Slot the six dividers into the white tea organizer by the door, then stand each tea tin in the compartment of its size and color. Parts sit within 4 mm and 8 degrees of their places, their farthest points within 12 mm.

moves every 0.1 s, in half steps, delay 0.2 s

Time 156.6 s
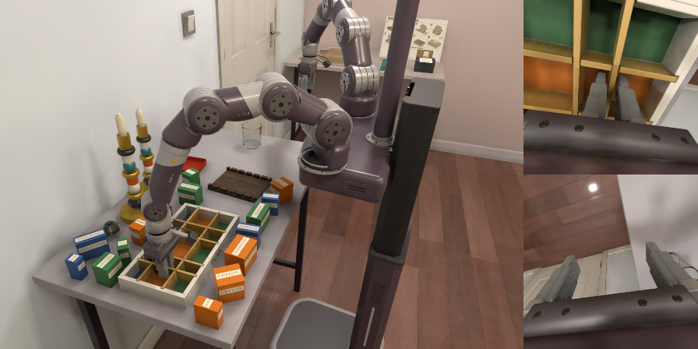C532 R552647663500600500456500410094e565549608 L433699438501600501466501406017e467581446

L502464499
L500436504
L503416515
L503422546
L504442576499500498540
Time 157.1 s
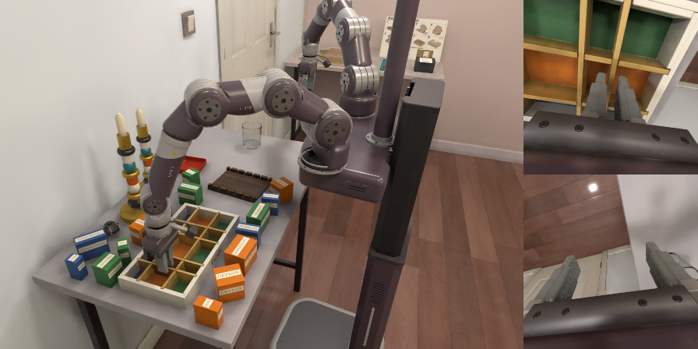C532 R552647663500600500456500410094e565549608 L433689438500600501466501406017e470571448

L504468602499502498540
L505490618502502499540
L506500624502502499512
L506500624
L506498624
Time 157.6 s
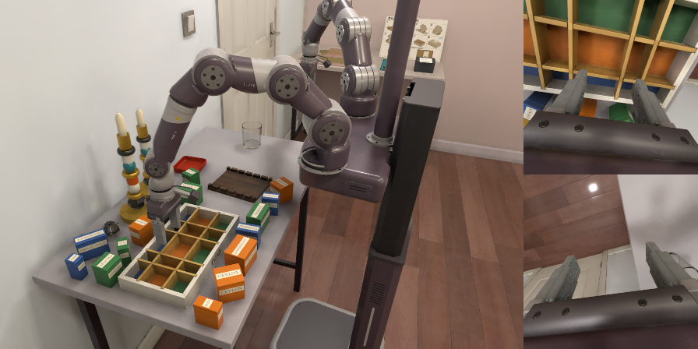C532 R552647663500600500456500410094e565549608 L434679462500600500465500406067e471563465

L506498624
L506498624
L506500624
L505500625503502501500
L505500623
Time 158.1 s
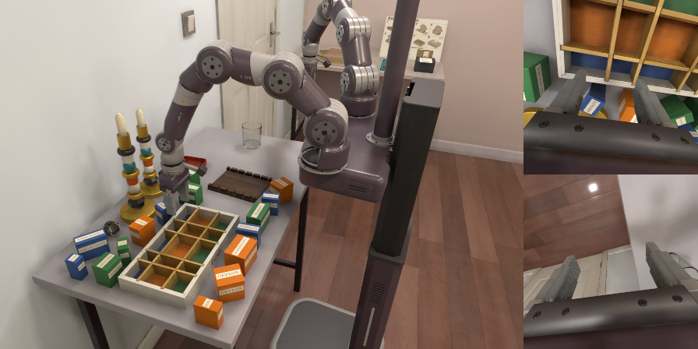C532 R552647663500600500456500410094e565549608 L435679494501600499465499406067e473565485

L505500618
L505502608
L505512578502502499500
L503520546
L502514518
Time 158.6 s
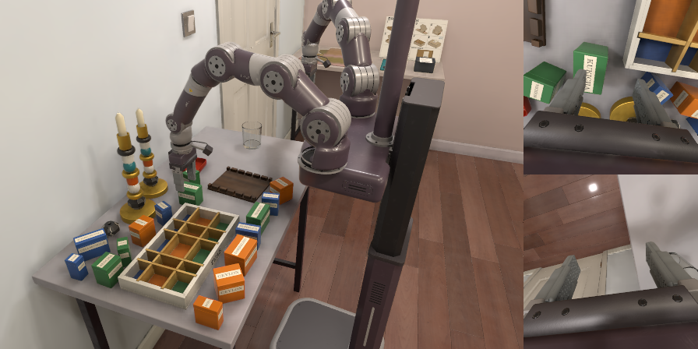C532 R552647663500600500456500410094e565549608 L436680524501600499464499407067e476571502

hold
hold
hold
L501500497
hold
